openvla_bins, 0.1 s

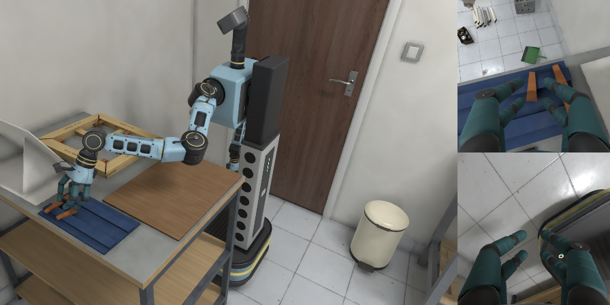R 25 165 2114, -8 84 53, 44 51 -74, 20, tips 19 -18 131, 19 18 131, -19 18 131, -19 -18 131. L -507 156 1043, -44 89 13, -70 -43 56, 27, tips 19 22 131, 19 -22 131, -19 -22 131, -19 21 131. Base. Camera 1634, 8 -84 -53

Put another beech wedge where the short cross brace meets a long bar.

128 128 128 128 128 128 45 128 128 128 128 128 128 128 128 128 128 128 128 128 128 128 128 128 128 62 128 128 128 128 128 128 128 128 128 128 128 128 128 128 128
